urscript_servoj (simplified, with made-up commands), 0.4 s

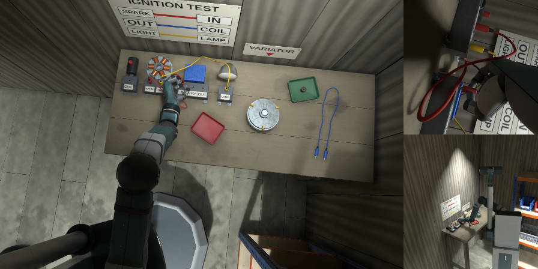R joints -66 64 95 -54 -64, 364 631 56, 78 43 -46, -39 90 18, 0, tips 14 36 106, 19 56 108, 6 46 63. Torso joints 684. Base. Camera 330 216 1222, 4 17 -98, 97 -25 -1
servoj([-1.1564, 1.1144, 1.6649, -0.9475, -1.1256])
rq_move(255)
set_thumb([0.014, 0.036, 0.106])
set_index([0.019, 0.056, 0.108])
set_middle([0.006, 0.046, 0.063])
set_torso([0.684])
set_base([0.000, 0.000, 0.0000])

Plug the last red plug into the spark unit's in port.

servoj([-1.1558, 1.1396, 1.6492, -0.9549, -1.1260])
set_thumb([0.021, 0.062, 0.088])
set_index([0.024, 0.032, 0.089])
